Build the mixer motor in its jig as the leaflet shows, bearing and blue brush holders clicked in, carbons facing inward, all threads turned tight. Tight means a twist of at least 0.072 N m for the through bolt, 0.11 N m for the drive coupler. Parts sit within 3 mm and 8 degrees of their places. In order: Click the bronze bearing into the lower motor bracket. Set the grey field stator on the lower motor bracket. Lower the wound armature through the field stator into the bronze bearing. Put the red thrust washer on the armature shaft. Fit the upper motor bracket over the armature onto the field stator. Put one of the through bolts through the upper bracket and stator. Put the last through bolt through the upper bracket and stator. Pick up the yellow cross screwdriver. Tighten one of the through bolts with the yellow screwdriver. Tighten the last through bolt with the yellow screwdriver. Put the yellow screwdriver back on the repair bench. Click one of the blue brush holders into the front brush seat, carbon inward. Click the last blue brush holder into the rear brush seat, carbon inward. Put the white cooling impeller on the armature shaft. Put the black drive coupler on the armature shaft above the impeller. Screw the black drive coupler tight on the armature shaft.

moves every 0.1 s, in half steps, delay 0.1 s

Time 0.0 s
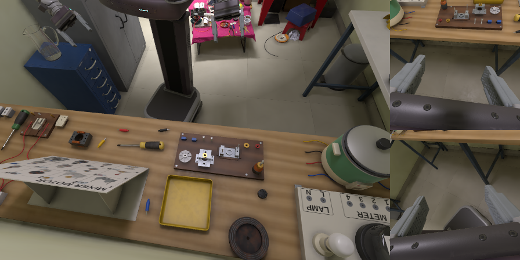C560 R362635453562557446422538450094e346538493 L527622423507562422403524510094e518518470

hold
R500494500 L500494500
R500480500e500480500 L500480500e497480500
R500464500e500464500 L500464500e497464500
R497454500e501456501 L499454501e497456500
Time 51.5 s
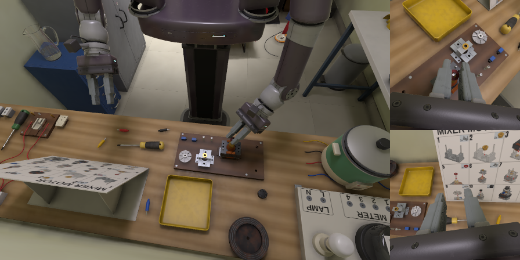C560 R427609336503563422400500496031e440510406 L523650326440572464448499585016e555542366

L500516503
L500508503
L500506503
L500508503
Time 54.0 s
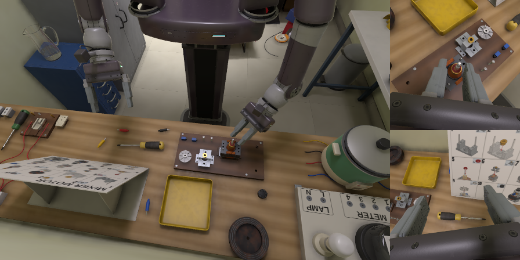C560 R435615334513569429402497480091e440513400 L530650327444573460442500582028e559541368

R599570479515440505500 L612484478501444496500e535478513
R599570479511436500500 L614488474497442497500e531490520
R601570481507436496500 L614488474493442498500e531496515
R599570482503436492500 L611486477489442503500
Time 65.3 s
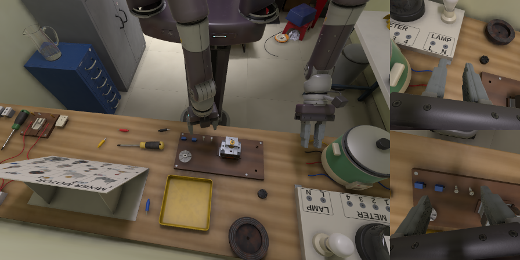C560 R501661342501600500598499520081e488539365 L584642315496563422400500505028e574539377

R497498503
R497498503
R499504501500500500460
R499524501500500500460
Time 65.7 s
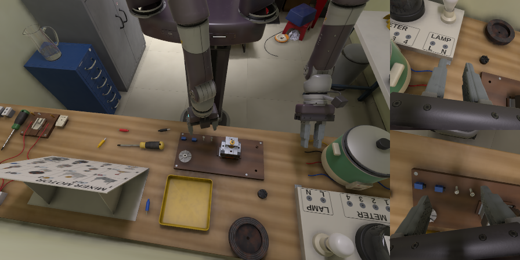C560 R500662342500600500598500520076e488540364 L583642315496563422400500505028e574539377

R501546501497500500460
R501550501497500500481
R500540503
R497520503
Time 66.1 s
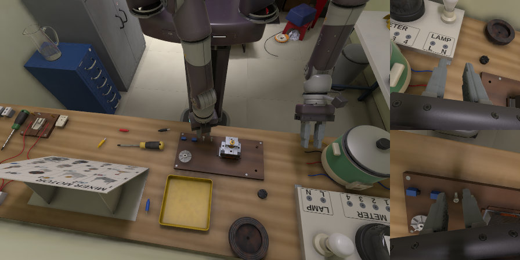C560 R501672342500600499598500520026e490549363 L584642315496563422400500505028e574539377

hold
R499498501
hold
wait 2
R499498501500500500473
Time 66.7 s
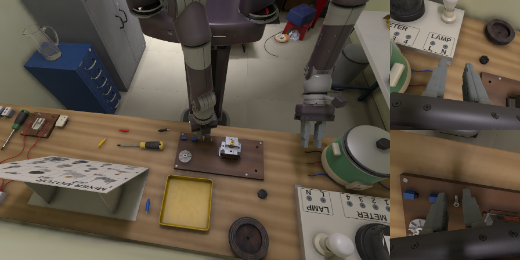C560 R501672342500600499598500520026e490550363 L584642315496563422400500505028e574539377

hold
hold
hold
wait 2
R500472503
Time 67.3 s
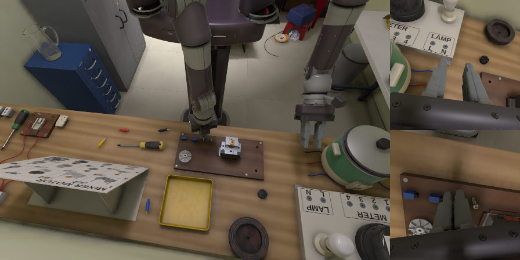C560 R501672342500600499598500520007e490550363 L584642315496563422400500505028e574539377

R500446500500496500500
R509438492500476500500
R520440481501454499500
R532446469501432499500
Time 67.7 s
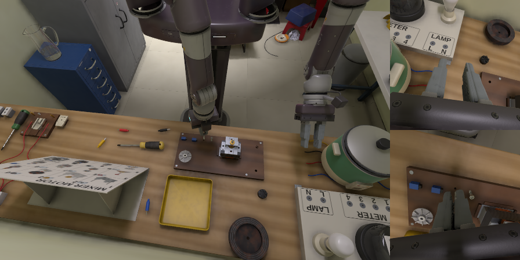C560 R502663341500600499596500528008e489542364 L583642315496563422400500505028e574539377

R537454461500416500500
R537458461500410500500
R537458461500412500500
R535466464499420499500
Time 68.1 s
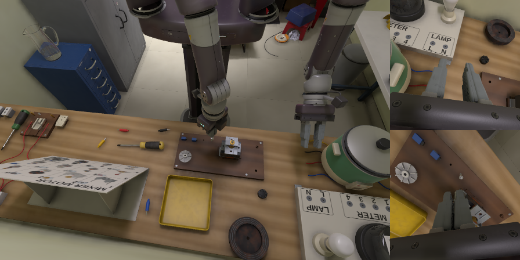C560 R510653333501600500564500577008e490537365 L584642315496563422400500505028e574539377

R530478471499430499500
R519502482499454499500
R507524493499478499500
R501522499499492499500
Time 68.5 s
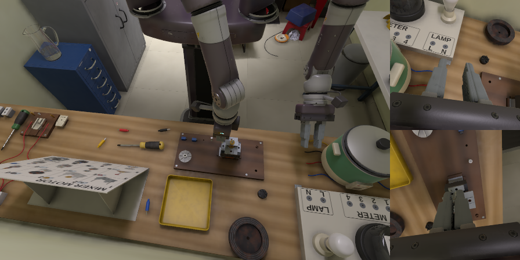C560 R516648327501600499518500598008e492538365 L584642315496563422400500505028e574539377

hold
hold
hold
R501502504499500501500
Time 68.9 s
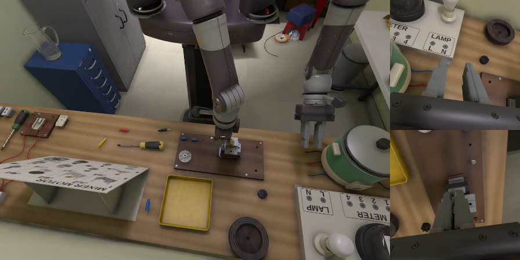C560 R517651326501600499515501599008e493541364 L583642315496563422400500505028e574539377

R503506506
R501506504
R499506501
R499508501
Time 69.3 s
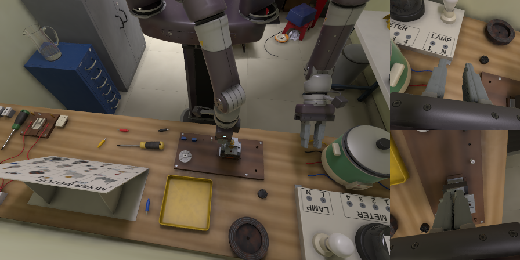C560 R517653327501600498514501599008e493542364 L584642315496563422400500505028e574539377

R499508501
hold
hold
hold
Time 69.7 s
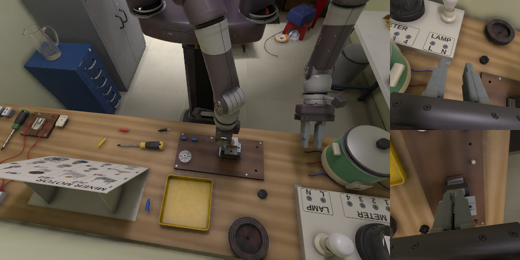C560 R517654326501600498515501599008e494543364 L584642315496563422400500505028e574539377

R497502503
R497506503
hold
hold
hold
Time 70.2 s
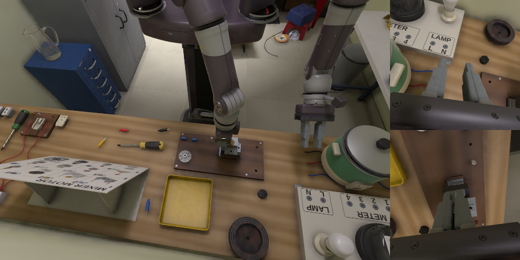C560 R517655326501600498515501599008e494544364 L584642315496563422400500505028e574539377

R499510501
R499522501
R499522501
R499518501
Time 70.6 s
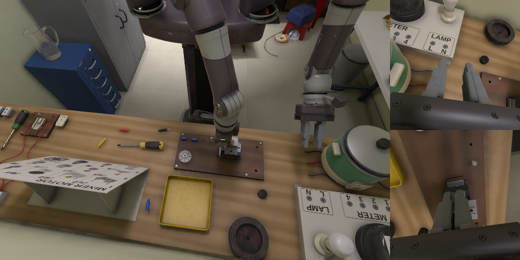C560 R517659326501600499515501599008e494547363 L584642315496563422400500505028e574539377

R499512501
R500508503
R500506503
R499506501
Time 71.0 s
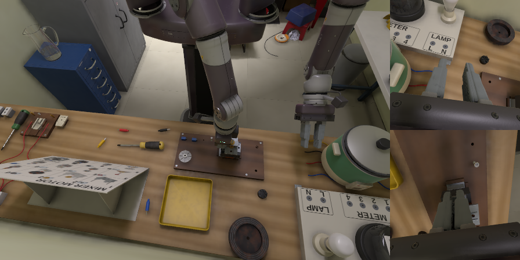C560 R517662326501600499515501599008e494550363 L583642315496563422400500505028e574539377

hold
hold
R499500501499500501518
hold
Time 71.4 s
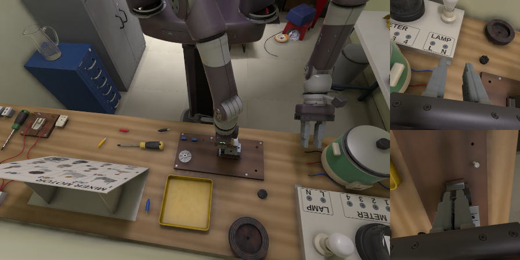C560 R517662326501600499515501599008e494550363 L583642315496563422400500505028e574539377

hold
hold
hold
hold
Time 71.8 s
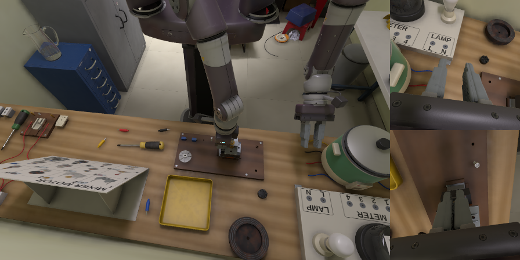C560 R517662326500600498515502599008e495550363 L583642315496563422400500505028e574539377

R497494503500502500500
R497472506500508500500
R496450510500518500500
R490452521500546500500
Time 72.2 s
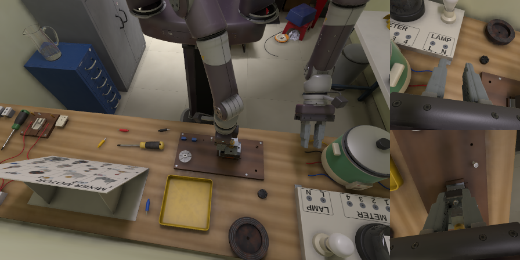C560 R517659327500600498519502598026e494545364 L584642315496563422400500505028e574539377

R484464529501574499500
R481480532501584499500
R480492534500588500500
R481498535500590500500
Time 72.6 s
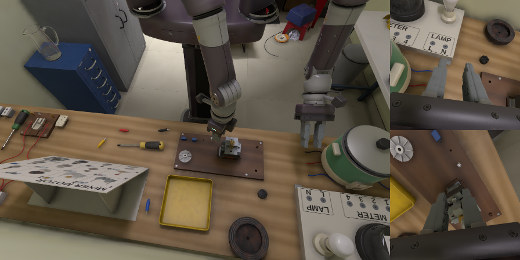C560 R514652333501600498568501574026e492537367 L583642315496563422400500505028e574539377

R481504535501588499500
R482514531501582499500
R484524527500570500500
R490534518501544501500
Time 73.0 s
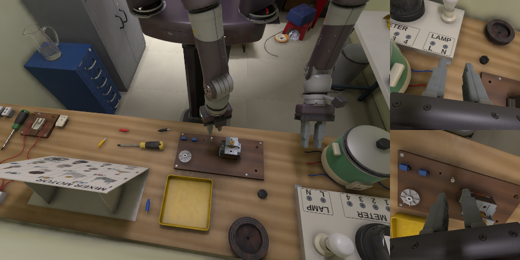C560 R510655339501600499598499518026e492537368 L583642315496563422400500505028e574539377

R496538510500520500500
R497524506500508500500
hold
hold
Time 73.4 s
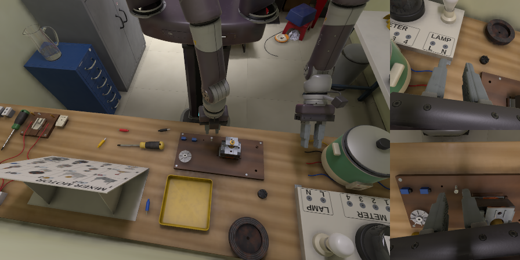C560 R509661341500600499600500502026e493541367 L584642315496563422400500505028e574539377

hold
R500524503
R500550503
R499552501
R499540501
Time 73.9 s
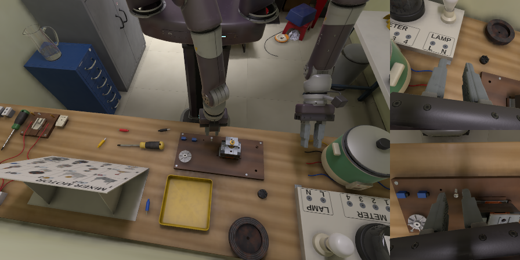C560 R510668341500600500600500502026e494549365 L584642315496563422400500505028e574539377

R497522503
hold
hold
hold
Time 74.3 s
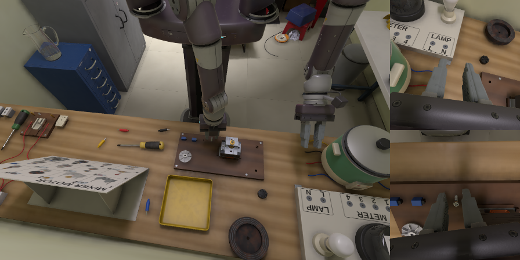C560 R509672341500600499600500502026e494552365 L583642315496563422400500505028e574539377

R499498501500500500474
hold
hold
hold
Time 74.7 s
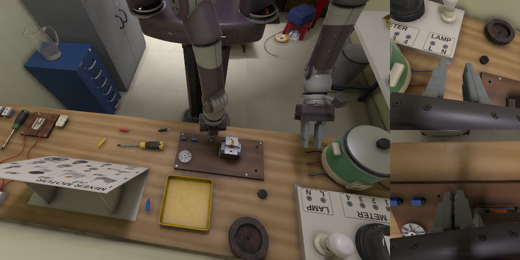C560 R509672341500600499600500502008e494552365 L584642315496563422400500505028e574539377

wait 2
R500466503
R501432501499504499500
R514410497500526500500
R528406495501552499500
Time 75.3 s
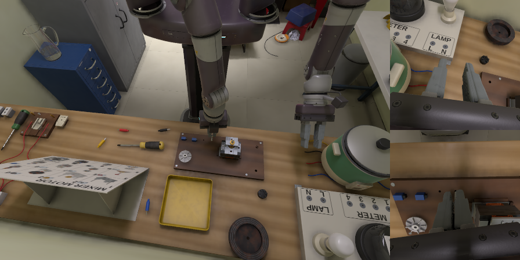C560 R510663341501600499600499498008e493541367 L584642315496563422400500505028e574539377

R541426494501574499500
R548452490500586500500
R550474491500590500500
R550484491501590499500
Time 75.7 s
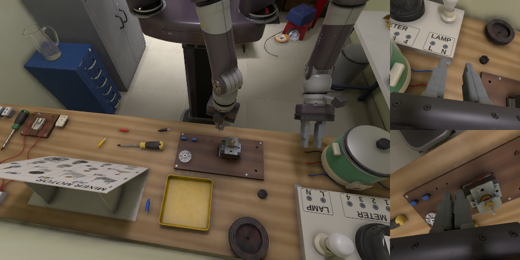C560 R520649339501600499583499444008e496534371 L584642315496563422400500505028e574539376

R548486490500588497500
R547488488499590499500
R548488481499590499500
R543490472500586500500
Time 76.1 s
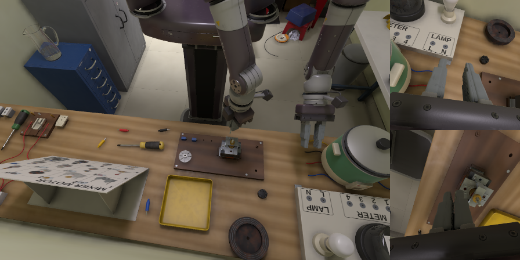C560 R531646336501600499528499404008e501538372 L583642315496563422400500505028e574539377

R529496452500564500500
R512506438499538499500
R501522455499518499500
R495534480
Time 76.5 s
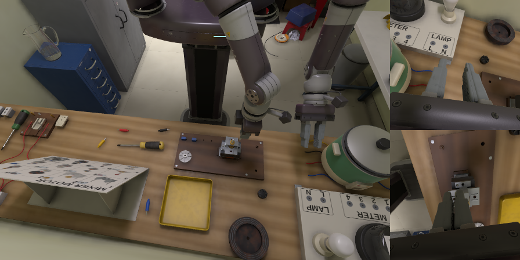C560 R536646326501600499488500401008e502545368 L584642315496563422400500505028e574539377

R496524496499500499500
hold
hold
hold
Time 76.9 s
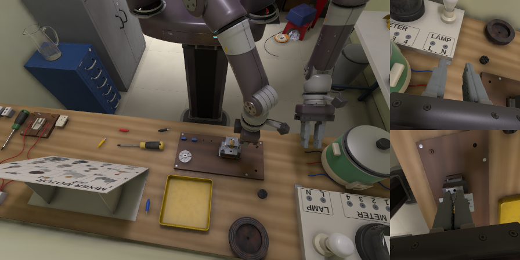C560 R536651323502600499486499401008e501551366 L584642315496563422400500505028e574539377

R499502504
R499508504
R499508504
R499508504
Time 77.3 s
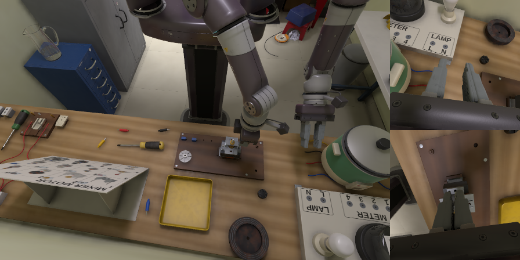C560 R536652324502600499486500401008e502552366 L584642315496563422400500505028e574539377

R499508504
R499506501
R499502501
hold
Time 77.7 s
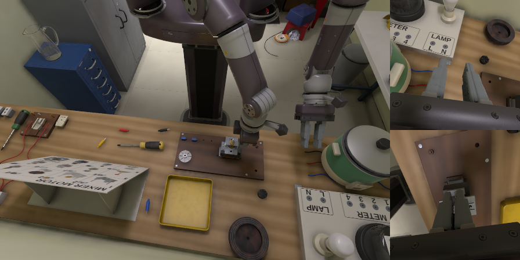C560 R536654324502600499486499401008e502553366 L584642315496563422400500505028e574539377

hold
hold
R497502503
R497506503
hold
